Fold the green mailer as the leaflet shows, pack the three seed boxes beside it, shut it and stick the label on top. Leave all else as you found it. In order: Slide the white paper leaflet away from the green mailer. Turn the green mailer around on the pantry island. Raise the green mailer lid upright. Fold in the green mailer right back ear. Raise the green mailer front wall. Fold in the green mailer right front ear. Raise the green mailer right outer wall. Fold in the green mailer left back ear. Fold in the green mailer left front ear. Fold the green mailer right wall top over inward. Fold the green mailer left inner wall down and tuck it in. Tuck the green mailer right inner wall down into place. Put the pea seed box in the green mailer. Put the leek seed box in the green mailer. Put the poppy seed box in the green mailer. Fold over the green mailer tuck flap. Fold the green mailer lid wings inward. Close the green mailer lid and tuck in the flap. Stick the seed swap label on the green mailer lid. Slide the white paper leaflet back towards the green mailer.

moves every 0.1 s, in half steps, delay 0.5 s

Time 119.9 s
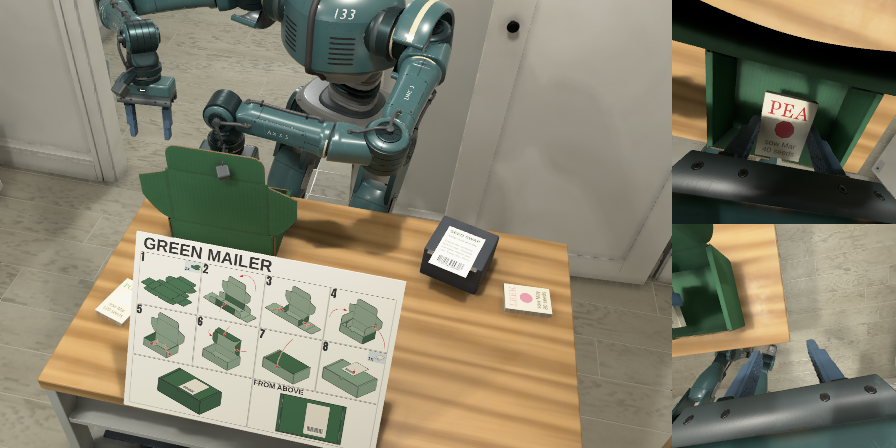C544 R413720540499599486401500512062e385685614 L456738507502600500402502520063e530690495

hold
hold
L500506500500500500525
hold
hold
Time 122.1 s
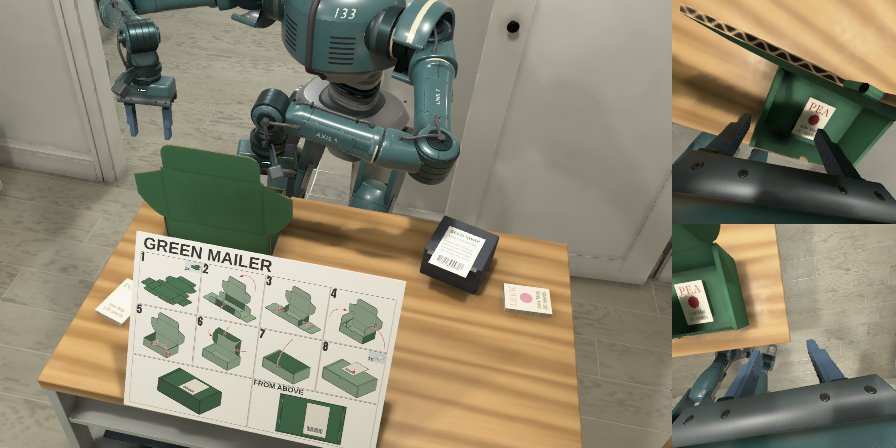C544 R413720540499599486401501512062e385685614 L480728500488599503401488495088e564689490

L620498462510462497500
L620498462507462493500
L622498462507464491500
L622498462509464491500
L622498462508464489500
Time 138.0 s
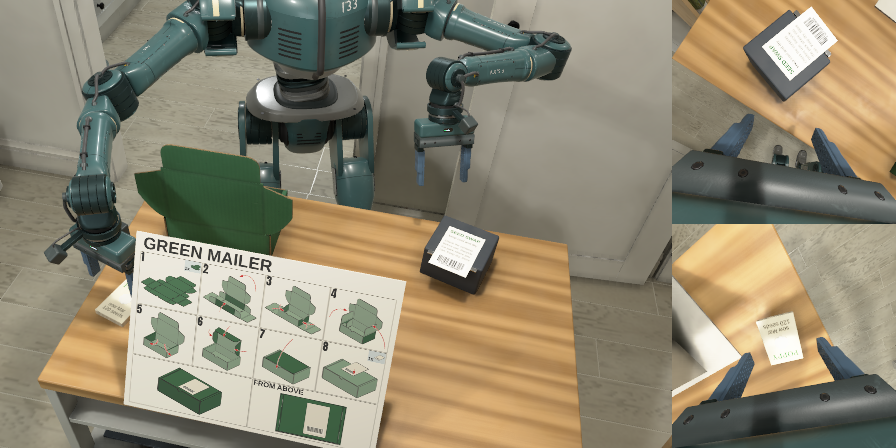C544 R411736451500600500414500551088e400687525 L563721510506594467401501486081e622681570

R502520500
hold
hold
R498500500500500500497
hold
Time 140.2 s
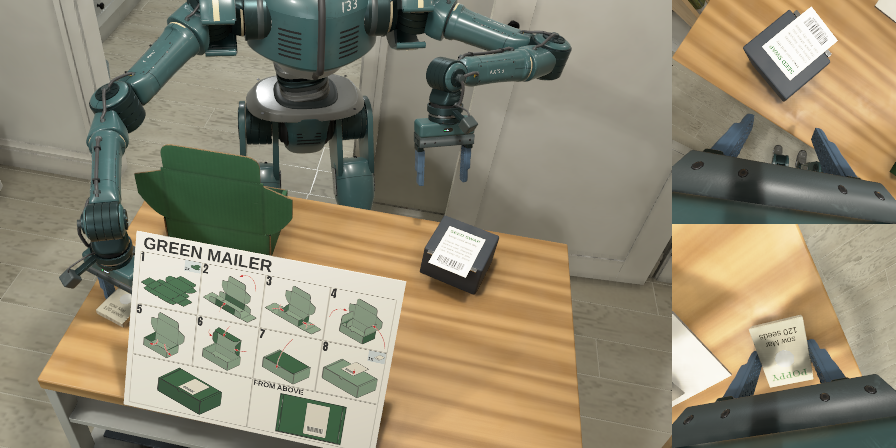C544 R413749451500600500413500550063e402691525 L563721510506594467401501486081e622681570

R453450594501472506500
R462458601504470497500
R473466609507470491500
R488474613512476486500
R511484614516488484500
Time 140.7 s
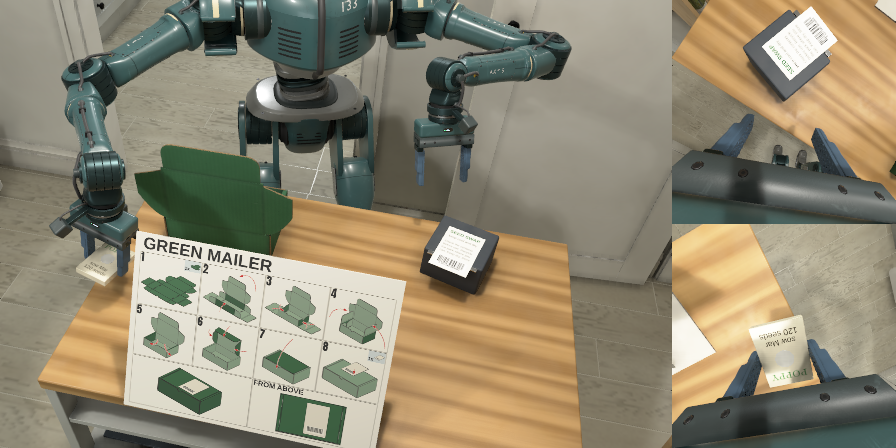C544 R402730465485599493409489540063e382684541 L563721510506594467401501486081e622681570

R537496612515500482500
R565508596516514484500
R586516576514524488500
R602522546509524493500
R612524518501516496500
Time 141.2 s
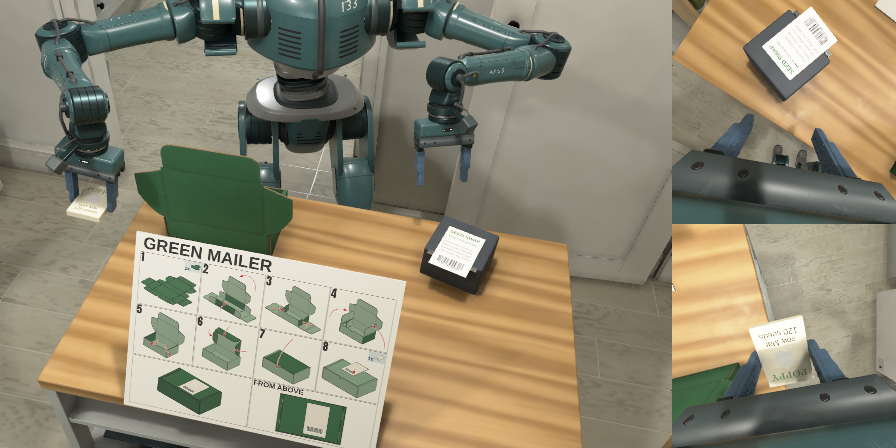C544 R395721494491599495402492517063e367678566 L563721510506594467401501486081e622681570

R614522491496502499500e529524421
R613516473492492501500e543526405
R619508468492488503500e559528392
R619508472498488500500
R604520477500488500500
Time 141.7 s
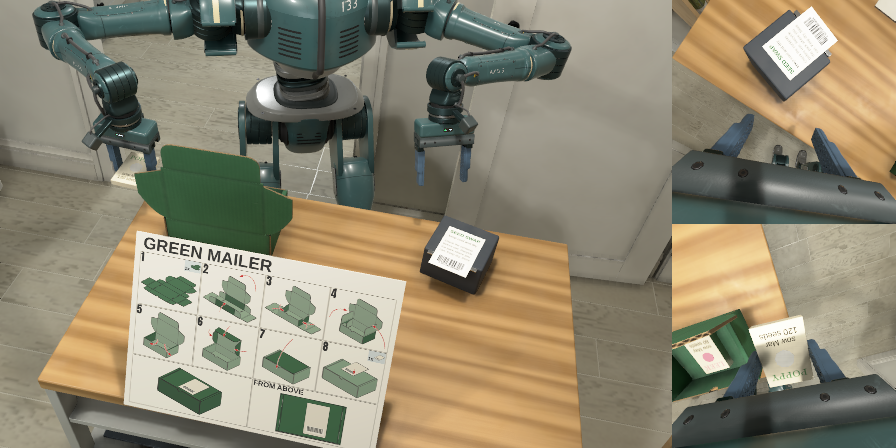C544 R416724514501600505405500531063e367678566 L563721510506594466401501486081e622681570

R578540482500490498500
R543562492500494498500
R514570498
R500562500
R498544500
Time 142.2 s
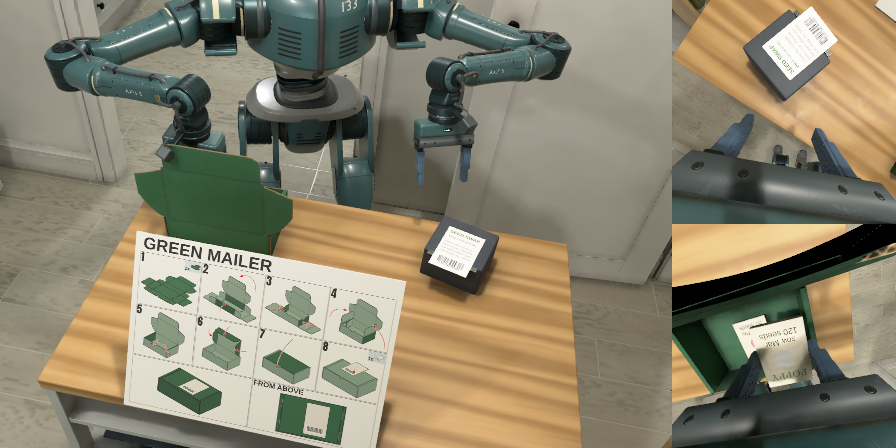C544 R447728508500600501403500523063e383686539 L563721510506594467401501486081e622681570

R498522500
hold
R498504500
hold
R498504500500500500518
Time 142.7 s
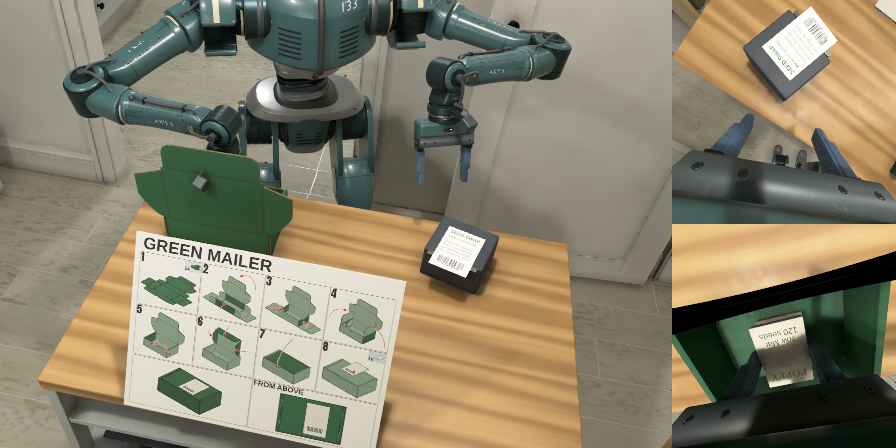C544 R455743506500600501402500520063e387693537 L563721510506594466401501486081e622681570

hold
hold
hold
R500492500
R500462500
R500430500498498500500
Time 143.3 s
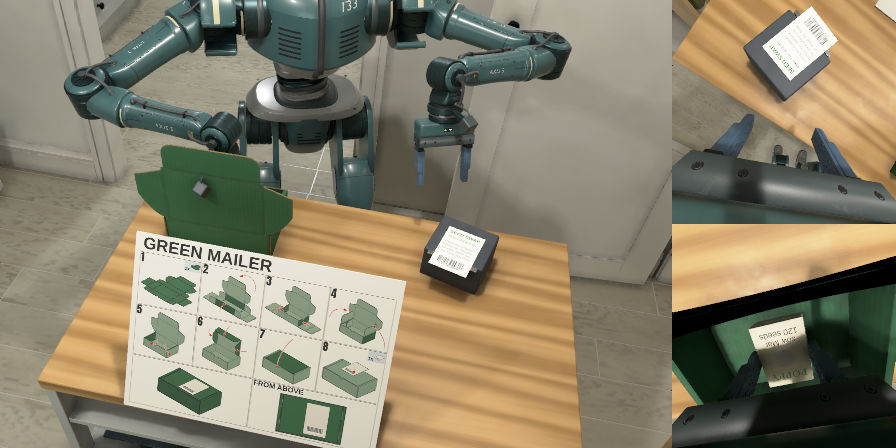C544 R455745506500600500402500520069e387693537 L563721510506594466401501486081e622681570

R496416503494488499500
R491418505490476499500
R483430511484458500500e476464518
R482448513480448501500e472468526
R487472510486466500500
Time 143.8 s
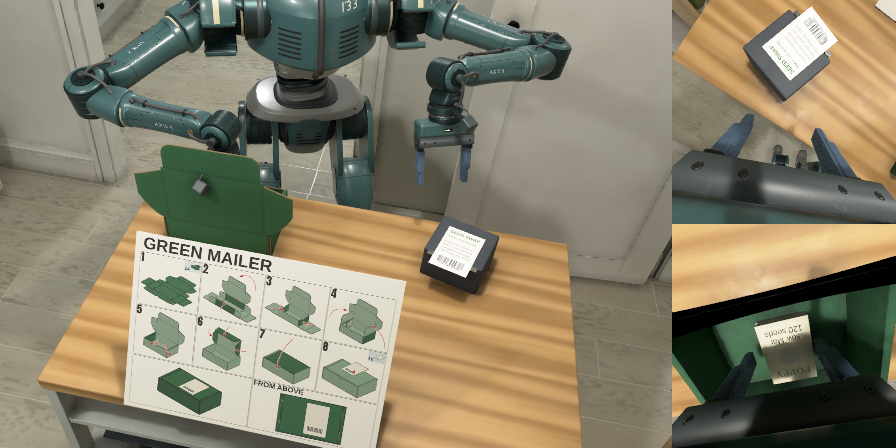C544 R455740506500600500402500520081e387691537 L563721510506594467401501486081e622681570

R496492503496490501500
hold
hold
B499500498
B496497489
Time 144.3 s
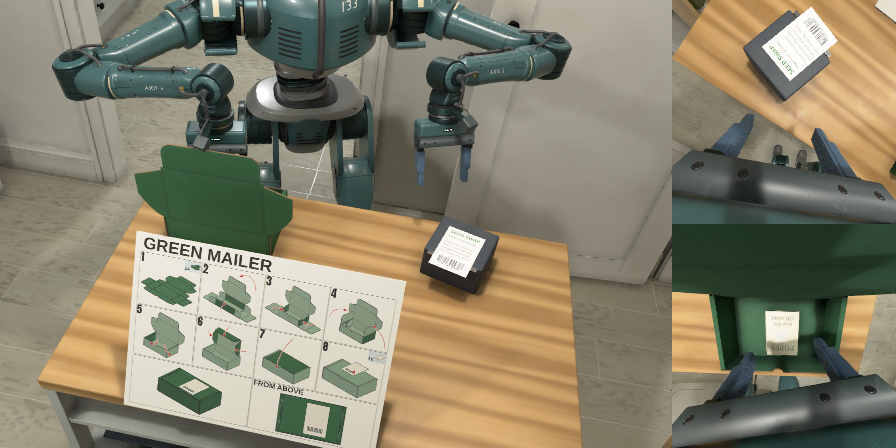C544 R452721508502599487401500487081e381683541 L563721510506594467401501486081e622681570

B491492474
B485487457
B480484444
B477482437
B476481435
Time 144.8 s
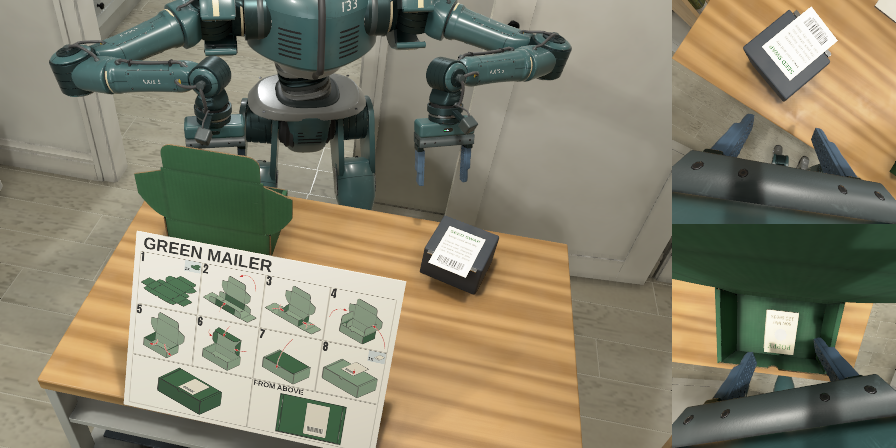C544 R451721509502599486401500487081e380683543 L563721510506594466401501486081e621681569

B477482437
B480485446
B485488459
B492493475
hold
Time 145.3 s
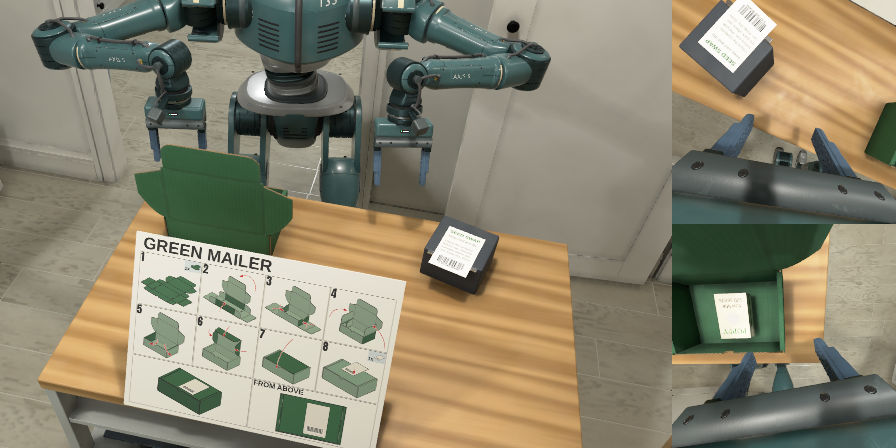C544 R424721528499599486400500506081e359683578 L534721508499594466400501505081e600681554

hold
hold
hold
hold
hold
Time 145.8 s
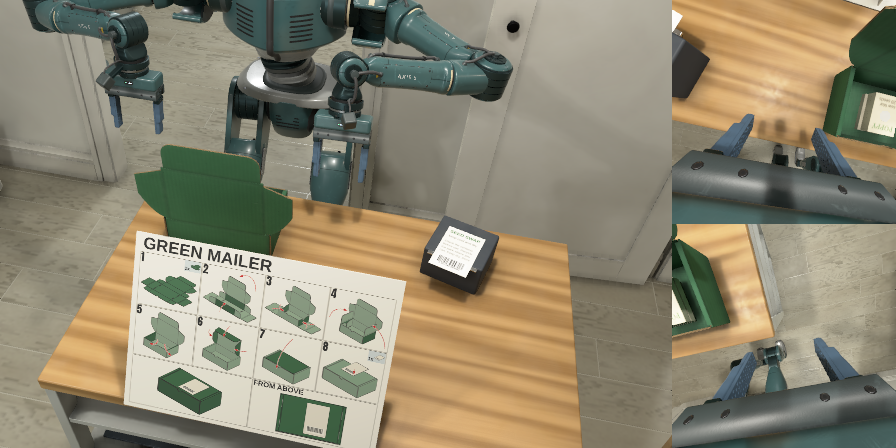C544 R404721548497599486402500522081e349683603 L509721511494594466402502521081e585681546

R500500500
hold
hold
hold
R528506456490500501463 L471472496524486500469
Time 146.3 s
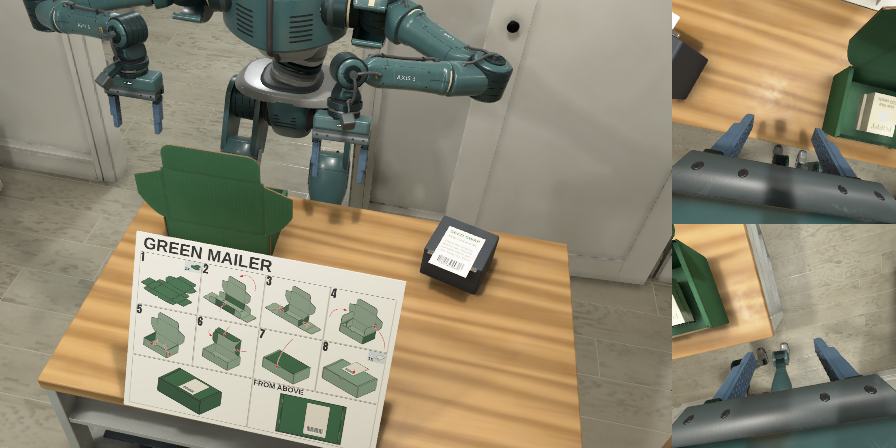C544 R404721548497599487402500521081e350683602 L510721510494594466402501521081e586681546

R556512411479500505500 L439440495549476505500
R565518391477498505500 L421424495551502515500
R565516393475498506500 L421422501538536527500
R566516397473500506500 L430420502523558535500
R560520400473500506500 L439422495510568539500
R545536408471500506500e544516455 L445422484500572540500
R531552421471498506500e531526475 L450422473490574542500
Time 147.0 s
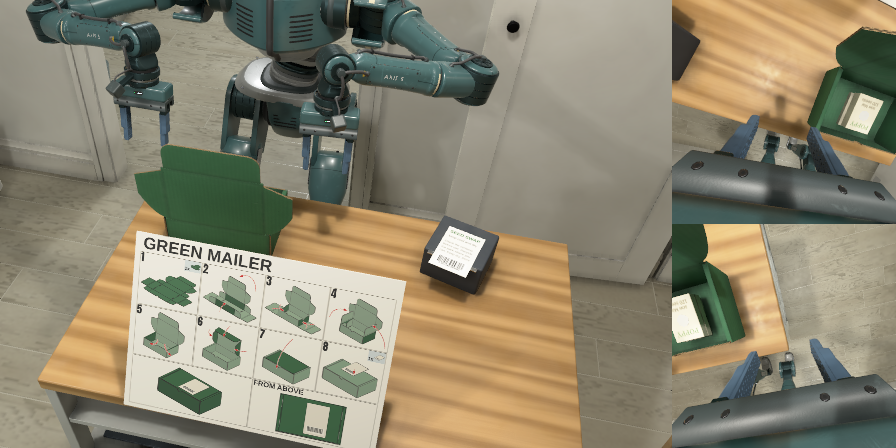C544 R413723532495597475402500521061e357686589 L499711510491599493401492514058e573678537

R513560439473498506500e521536491 L450432461478572542500
R502564455474500504500e510536503 L448450451467570539500
R497562466476500503500 L443472442459570536500
R494554475482500503500 L438492438452568531500
R496532486490498501500 L434514435446566528500
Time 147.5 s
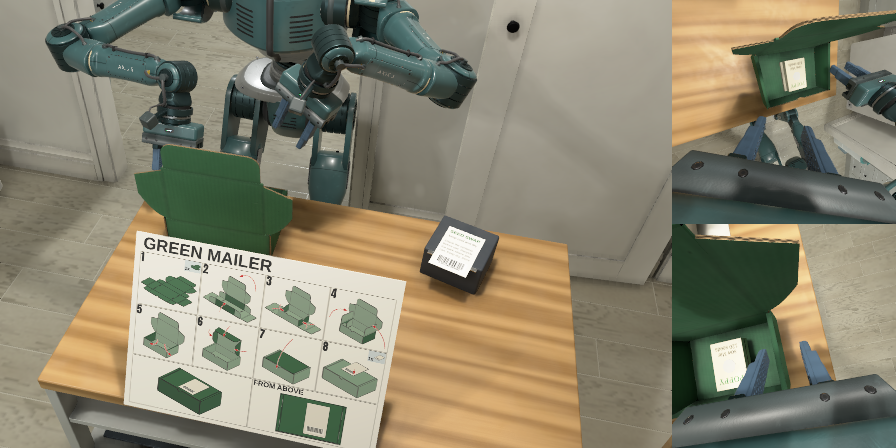C544 R427732507490587452402500521044e370692573 L482689507461590517437460566050e561675532

R497510496 L432528439445560524500
L444542466466534513500
L456550492486510504500
L462556505e490526499
L465550507e492520501
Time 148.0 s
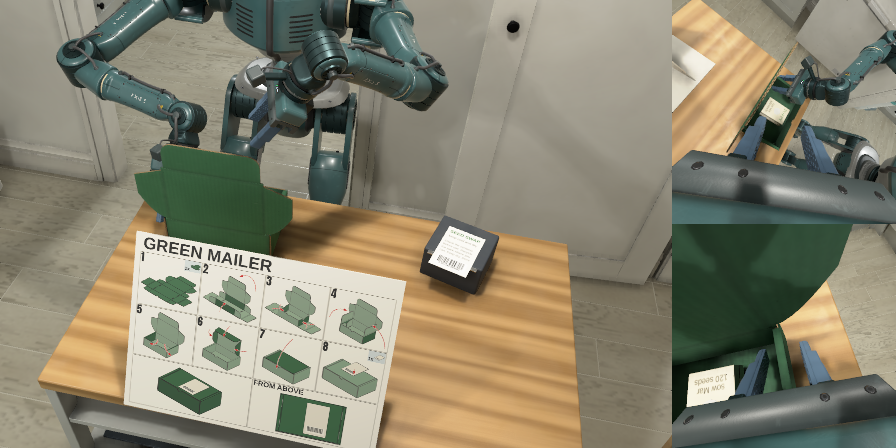C544 R427746498487577438402500520044e372700575 L466682491443581516504484599050e545675528

R500500500 L477532505
hold
hold
hold
hold
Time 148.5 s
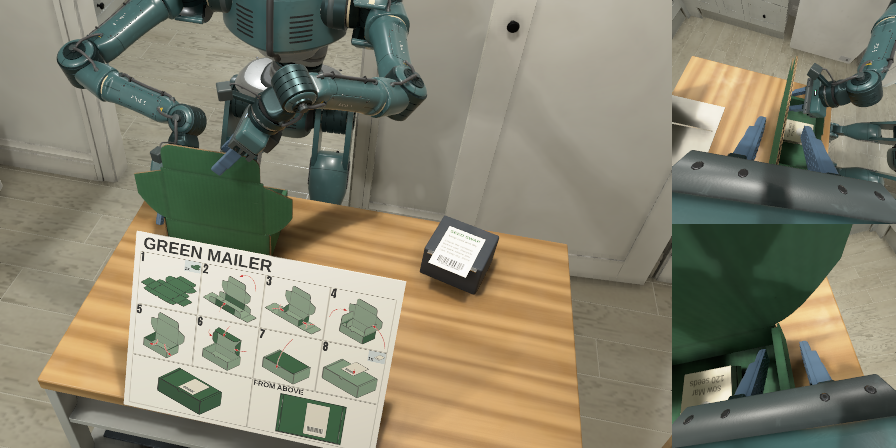C544 R427746498488577437402500520044e372700575 L453695488440579512520500598050e539681527

hold
hold
L500500498
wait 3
R500500500500500500464 L500500502500502500460
L498500502500502500460
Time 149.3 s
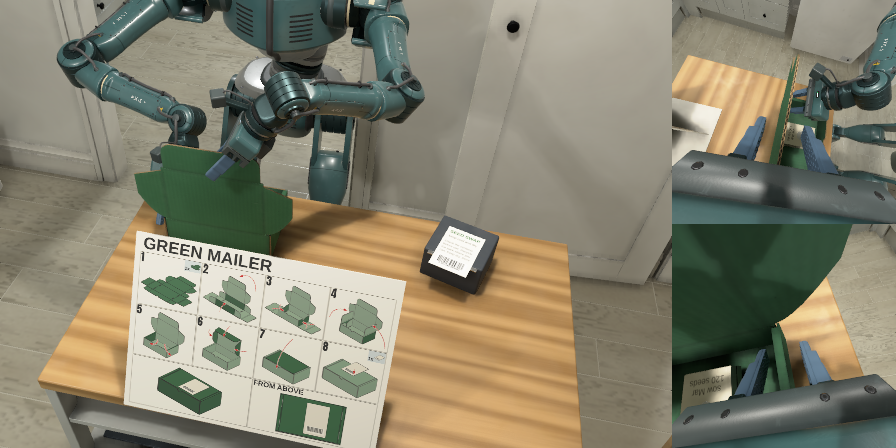C544 R427746498487577437402500520044e372700575 L452696488440579512519500598050e538682527

L498500502500502500460
L500500500500500500460
hold
hold
hold
L500500502494500501500
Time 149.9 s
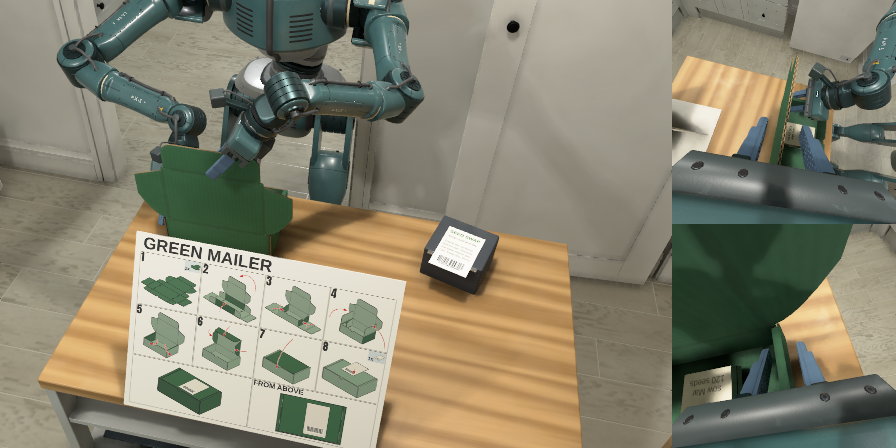C544 R427746498487577437402500520026e372700575 L452696488441579512520500598035e538682527

R500500500500500502497 L501504504468500505500
L503506508443500510500
L504510512427502513500
L504514512417502514500
L503518510413502515500
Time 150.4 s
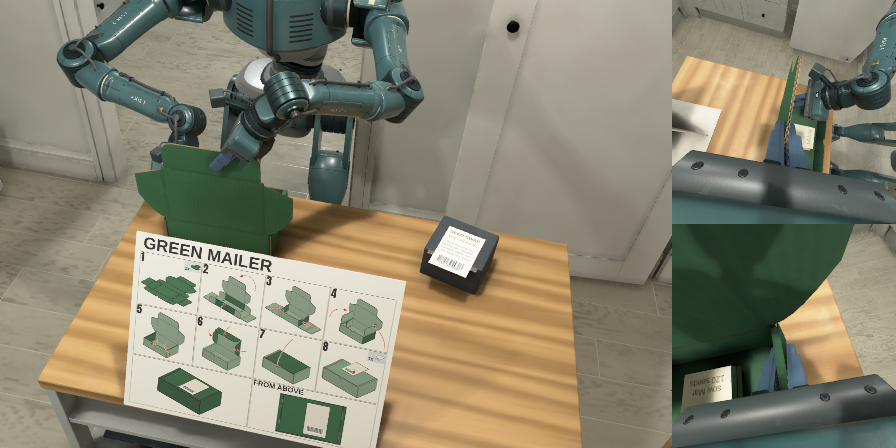C544 R427746498488577437402500520009e372700575 L452696488440579512520500598002e539682527

L503522508413502515500
L503524508417502514500
L501526506423502513500e526598551
L500526502425504511500e513610561
L500526500427504511500
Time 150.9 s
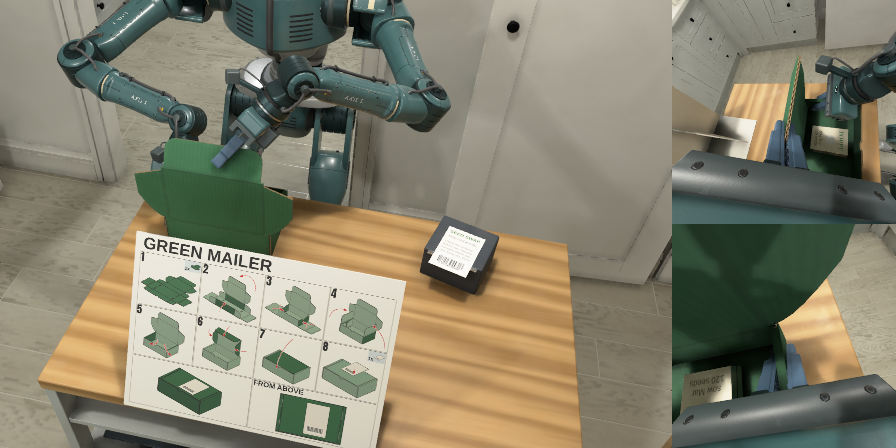C544 R427746498487577437402500520009e372700575 L453697491432568472517552584002e555690531

L500526498427504511500
R500500498498500500500 L500524498431502510500
L497522496433502510500
R500500500 L497524494442500506500
L499522496468498501500
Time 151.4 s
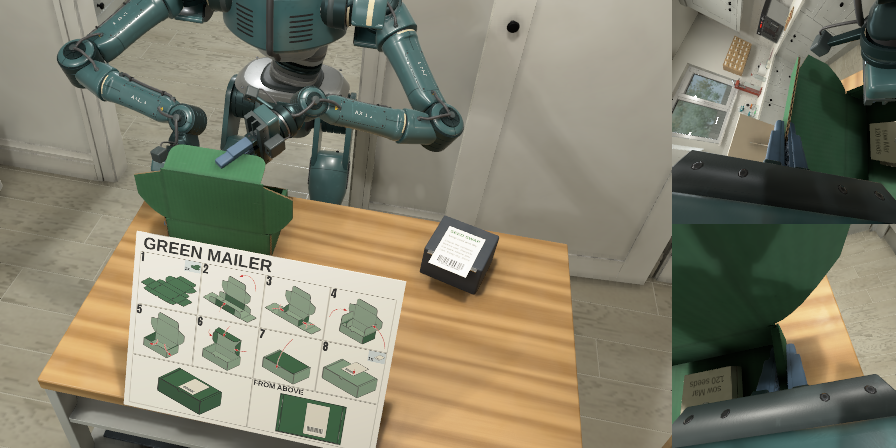C544 R427746499487577438402500520009e372700575 L453701493425517437504598521002e565713544

L499516496497498494500
L497504496529498488500
L498498498554498484500e612396385
L502496500564500485500
L502494498568500484500
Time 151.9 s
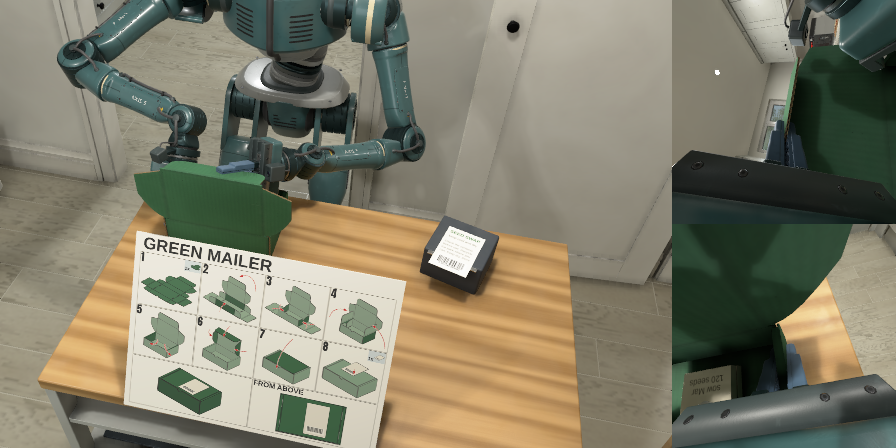C544 R427746498487577437402500520009e372700575 L453704493425463445489589455002e546746574

L500494498572500483500
L500494498574500483500
L500494498576500483500
L500496498566500484500
L498502500539500490500
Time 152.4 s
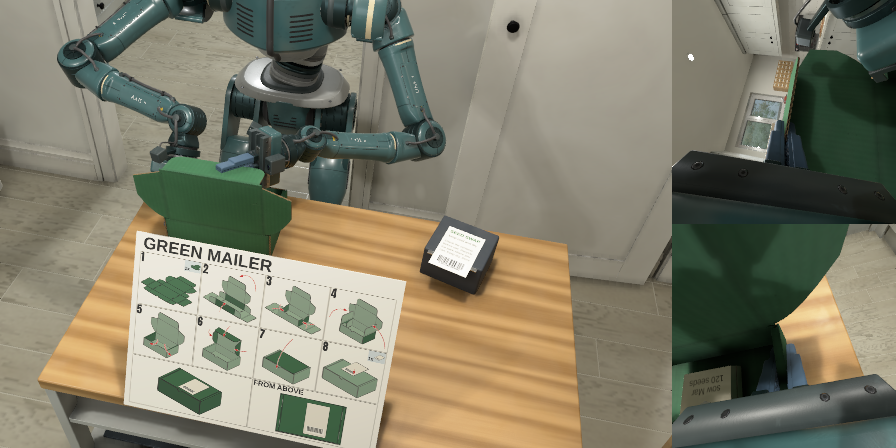C544 R427746498487577437402500521009e372700575 L453702493424493436498600492002e565720550

L498508500
hold
hold
hold
R498500498500500502539 L498510498501500496540
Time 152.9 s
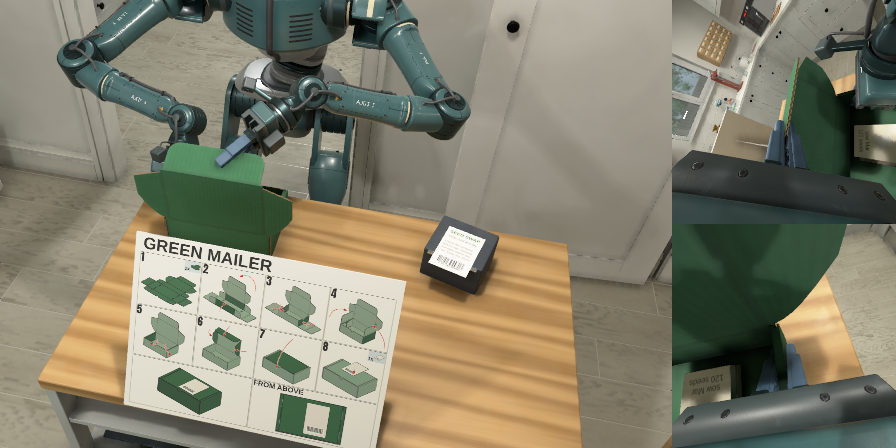C544 R427746498488577437402501520009e372700575 L453699492426543448511584553002e565696536

L498510498501500496540
L498510498502500498540
L496500501502500500537
L498498502
hold
hold
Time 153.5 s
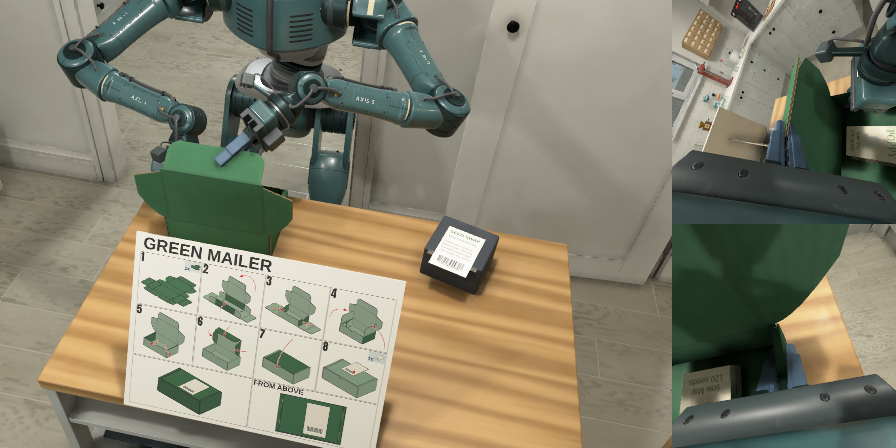C544 R427746498487577437402500520009e372700575 L453700492427545448512583554011e565696536

hold
hold
hold
R502500502
R502478516508502497500 L525484519
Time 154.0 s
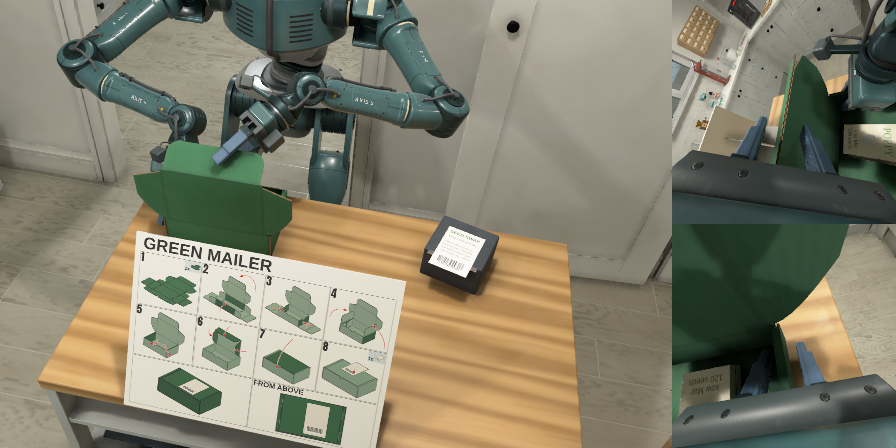C544 R427746498487577437402500520043e372700575 L453700492427545448512583555048e565696536

R503450536520502495500 L559464542
R499428549531502493500 L572468526508486497500
R491422550539500492500 L563492491521468493500
R477434526542476486500 L552506466533462489500
R465450495540446480500 L549510463539468488500
R458452476532430469500 L549512464545478489500
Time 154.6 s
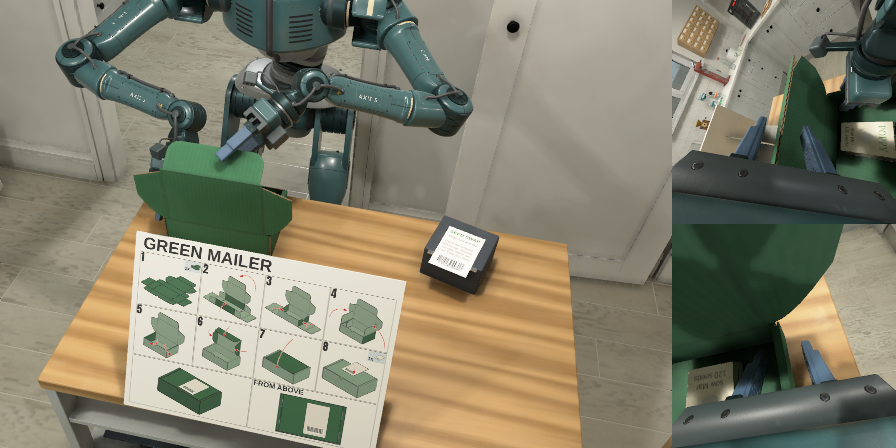C544 R427741502488581443402500521048e371697574 L459696497427545448512583555048e570694538

R455448468524428456500 L550512466549486491500
R457442466507426452500 L544512467553496492500
R463434465487426455500 L538512470558504496500
R473442468469424468500 L533512475555510504500
R486452474454420478500 L531514477552516511500
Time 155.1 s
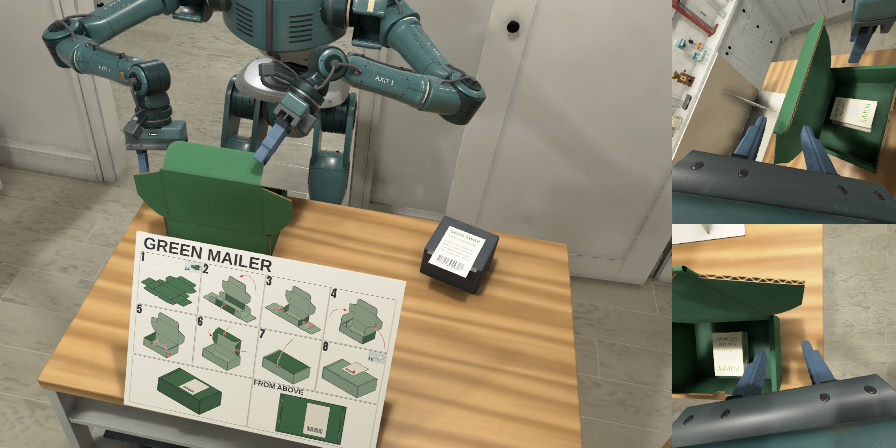C544 R420724506515596475401512489048e366688577 L475697490447568449501561579048e571688537

R493462479445422486500 L531520477547522517500
R493468481440424489500 L529522478542526524500
R506488485452444493500 L510526486529520522500
R529514490e509508493 L480532499
R541530492496494501500e511514494 L461536508
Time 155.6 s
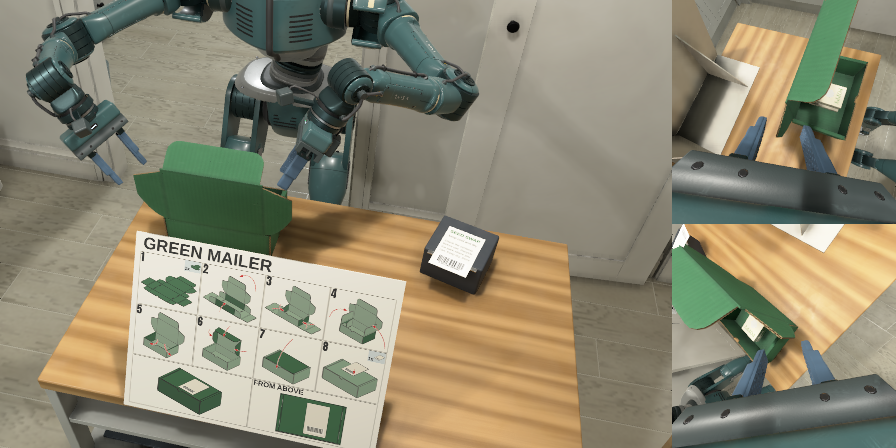C544 R412709498556582490436534431048e368686575 L484699483448584487505519598048e567684535

R546536493e511516494 L455536511
R533528493 L469528507
L486512504500500500500
hold
R500500502
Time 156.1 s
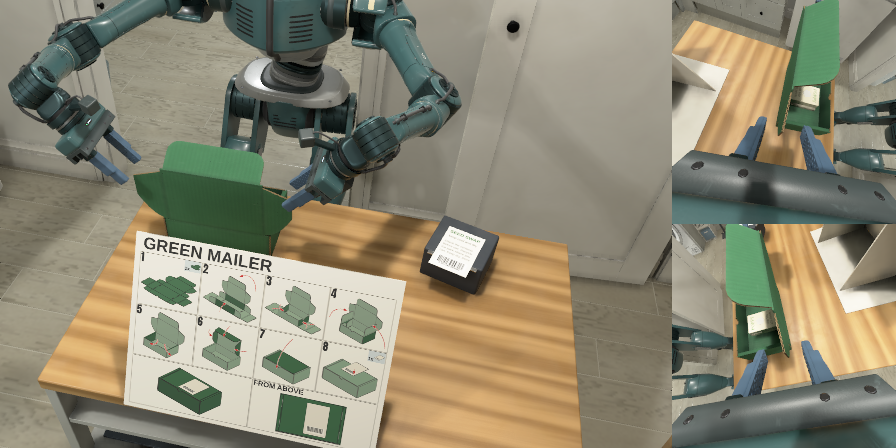C544 R415706494567574490479506402048e371687571 L485706480436575518521494598048e558688532

hold
R500500500498500500460 L502500500500500500460
R502498502496500501460 L502500502496500501460
R505496507490500501460 L501498508490498501460
R505496507490500501464 L501498508490498501464
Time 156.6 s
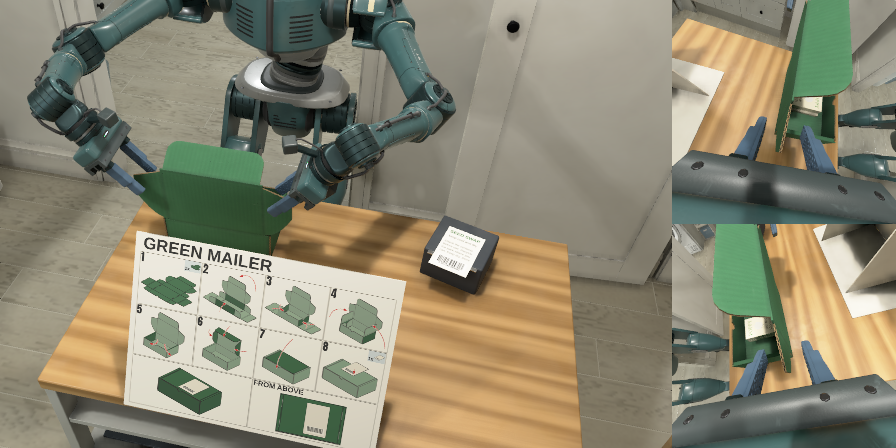C544 R421710493566574490479506402048e373690570 L480711481436575517521495598048e556691531

R503498504 L501498504
hold
hold
R503502504498520502500 L501500504498480500500
R506502511498552502500 L500500512496446501500
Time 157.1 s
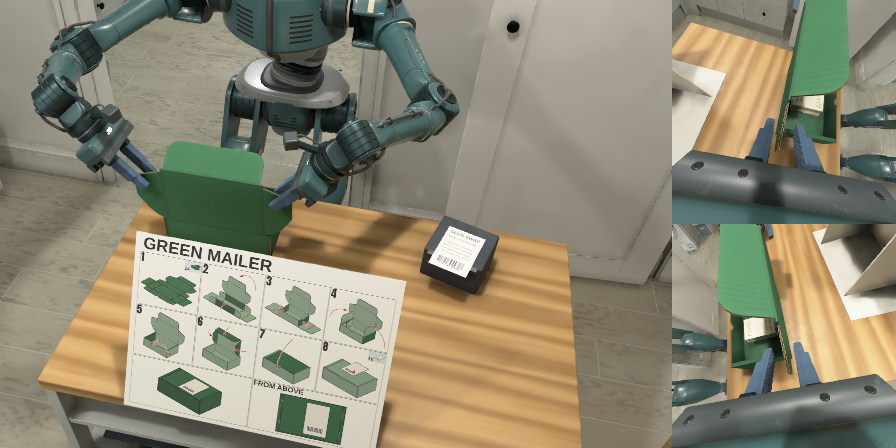C544 R422710494566574486479500402018e371691572 L480711482436575513520500598018e559692533

R509502519498574500500 L499502520496424501500
R511502521498582500500 L495502521496420501500
R515502518498582500500e477510536 L493502521496418501500e529508520
R518504515498584500500e509534505 L489504520496416501500e493534507
R520504513498586498500e531540477 L488504518496414503500e460542492
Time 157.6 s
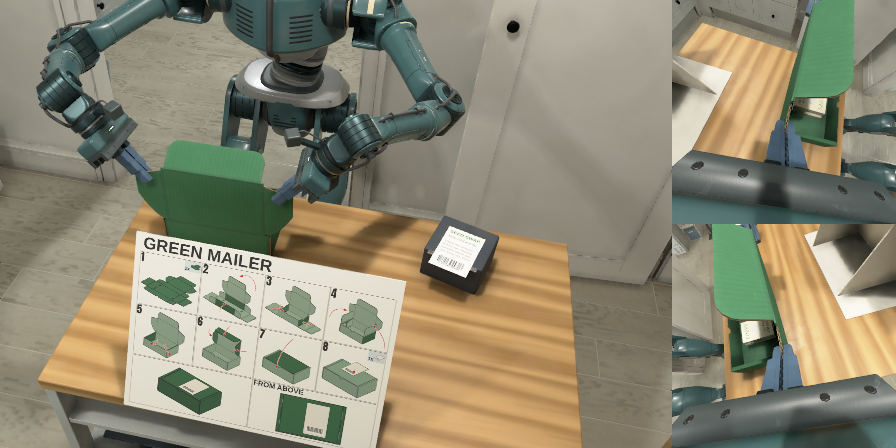C544 R422710495562574474462499408002e366693578 L480710483434575499501501600002e566694536

R522504509497586496500 L484504514495412505500e436532479
R523506507493586497500 L482504515491412507500
R524508515483578496500 L485508522481422511500
R524514525469564498500 L490514530468436515500
R519524536454536503500 L498524539452464515500
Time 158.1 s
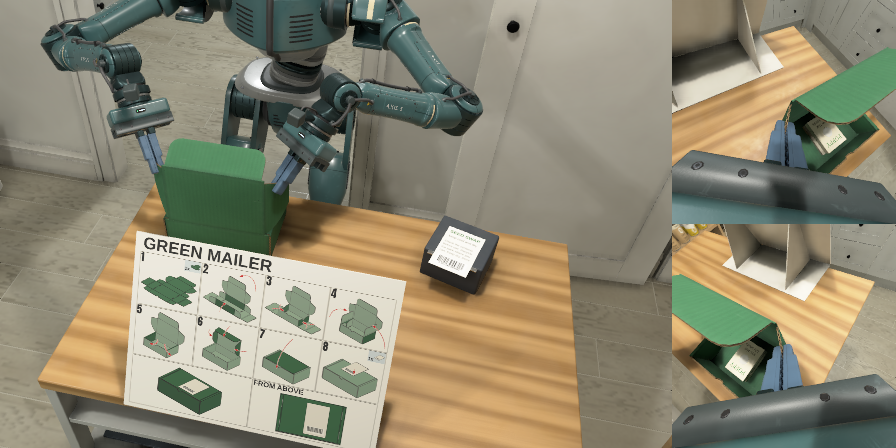C544 R426710500524571434407497464002e363700585 L478711490453572450429503571002e570701540

R515534544443510510500 L504534544439488513500e520546529
R513542545440500515500 L507542546435500510500e536544537
R512546541440500515500 L506546540435502510500e528544540
R511550535440500515500 L505550536435500510500e516546538
R510552529440498517500e511542531 L505554532434500508500e501544534
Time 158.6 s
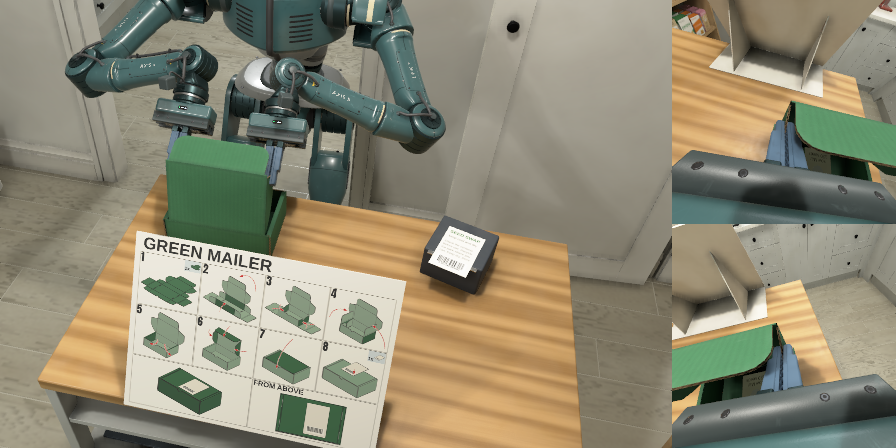C544 R431713505478550416404503527002e376709576 L476713496488552415401498513002e554710538

R509544523453498513500e515530518 L501544524448502506500
R508522511479498507500 L498522512474500500500
L496508503
L496504501497500496500
hold
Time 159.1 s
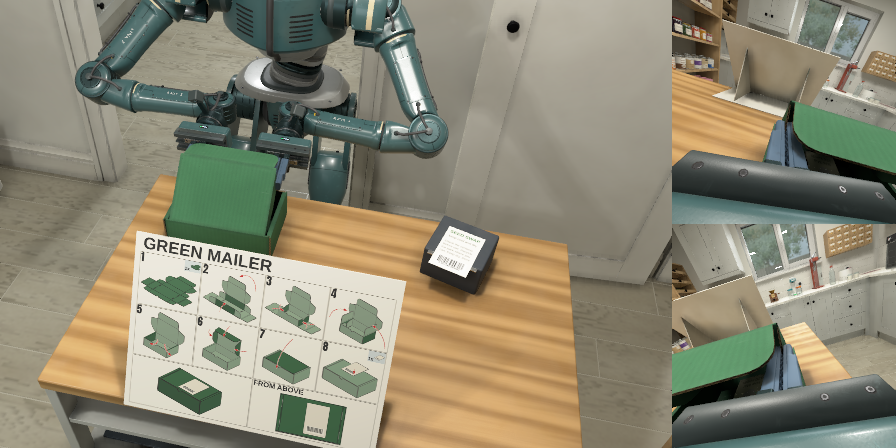C544 R433725516474491404403507525002e375722588 L478725507485493401401494515002e561722548

hold
R513508534503500504540 L501510534497500496520
R527514563507498505500 L511516559502498498500
R555506543524494513500e519514493 L535512515529490502500
R576496505542488522500e533500463 L561508449557480506500e538472495
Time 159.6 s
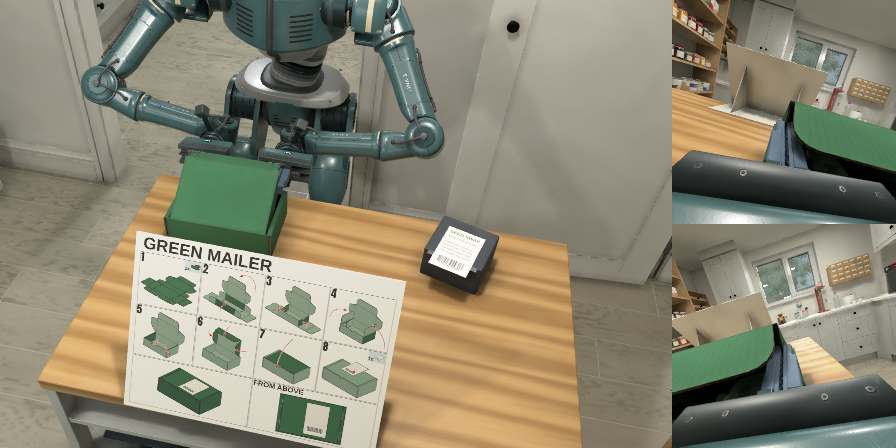C544 R433727517475481405403507524002e376724590 L479728508485482403402494517002e561724550

R585492486550484527500e539492450 L576514414572476508500e547456487
R581486484550480527500e543488445 L572514409570478512500e545452487
R577476491548476527500e544478441 L559512408565484519500e541450488
R576470493546472526500e544470439 L545518407563492519500
R572464492544468526500e540460442 L516530405565506517500
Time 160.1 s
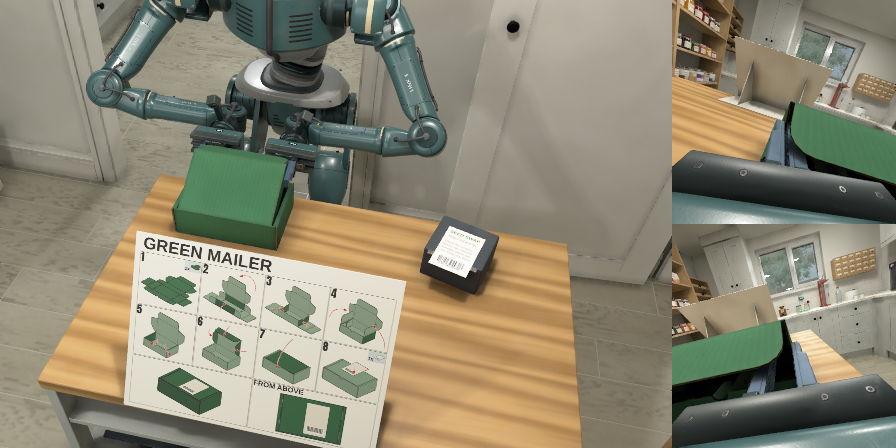C544 R444728526481494402402496519032e380726588 L486729511490501400401488509007e566723552

R564458493542464526500e534452444 L483538410565522517500
R554448494536458525500e521442448 L455550426567532514500
R543444492530454526500 L435562441569538514500
R526448484524454525500 L424570461565540517500
R513452478519456521500 L418576480563540519500
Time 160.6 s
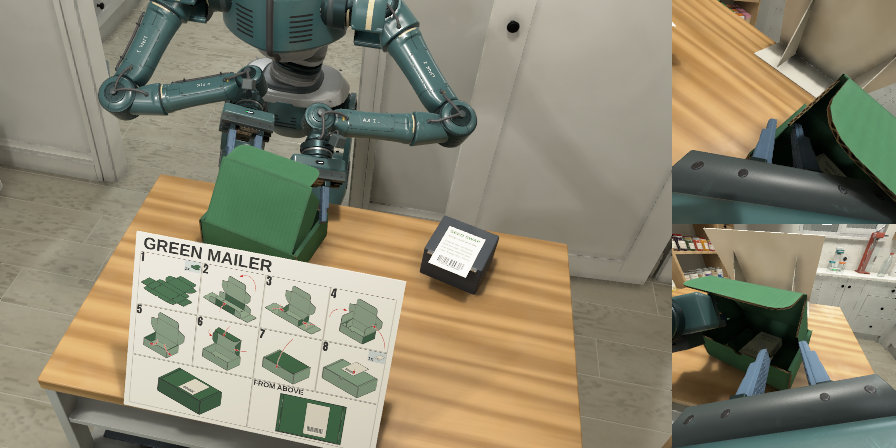C544 R465721523501536407406469487042e392720573 L499733485494558419404475489022e575710548

R500458472519460517500 L414576494558540522500
R489468467520464513500 L412574509552540525500
R481470464520466509500 L411546515545536530500
R478472471519468507500 L429522529539534529500
R474482472519472503500 L434510534531532530500
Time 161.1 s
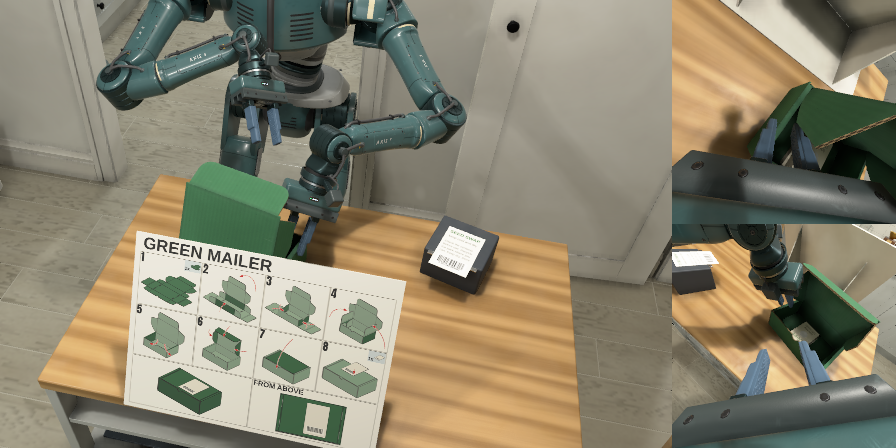C544 R475705522524560424430457443042e393703562 L484734470462586467408461503021e560702536

R472486474518474501500 L442498535526528528500
R468486472521474503500 L447496538524526527500
R459484466527468502500 L461506538514516516500
R452482465528466500500 L479520535
R471488480518478499500 L495518523
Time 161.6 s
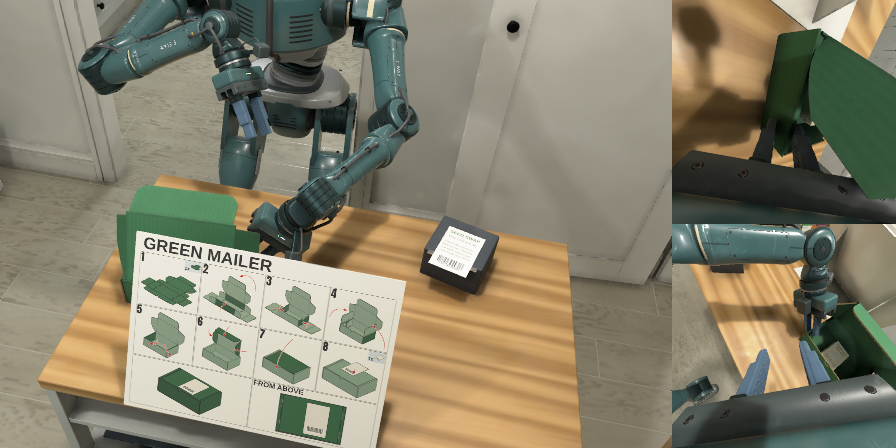C544 R470698513539575446455464418042e387694562 L463740473437576515425435512023e535701531

hold
R500504498
hold
R494504501500504500506 L505514505499500494521
R473514508498518498500 L516500502488498488500
